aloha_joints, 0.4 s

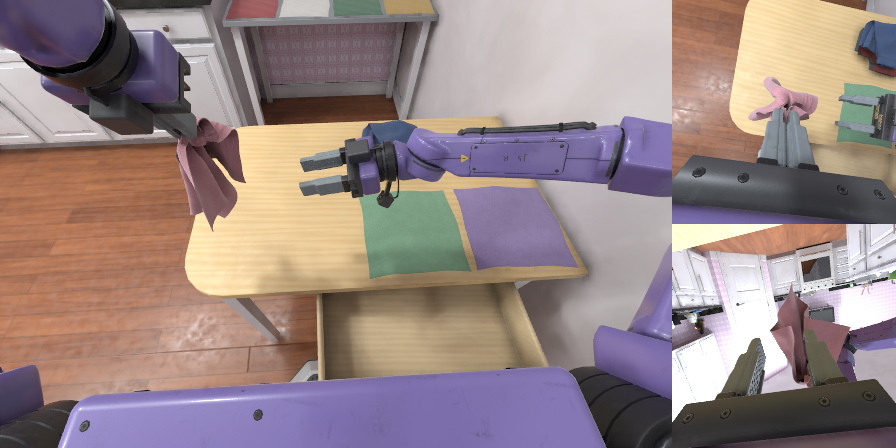R joints 116 45 53 113 37 -34 -108, 457 28 1057, 1 98 -20, -100 1 0, 47. L joints 112 52 115 122 44 140 16, 414 170 1209, 47 0 -88, 0 -100 0, 5. Torso joints 730. Base. Head -3 58. Camera 119 -4 1432, 53 -3 -85, -5 -100 0
[1.954, 0.906, 2.003, 2.130, 0.759, 2.443, 0.287, 0.05, 2.019, 0.777, 0.933, 1.980, 0.644, -0.595, -1.878, 0.50, 0.730, 0.000, 0.000, 0.000, -0.054, 1.012]

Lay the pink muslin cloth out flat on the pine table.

[1.953, 0.908, 2.003, 2.130, 0.760, 2.443, 0.287, 0.07, 2.000, 0.749, 0.964, 1.977, 0.657, -0.556, -1.898, 0.46, 0.730, 0.000, 0.000, 0.000, -0.054, 1.011]
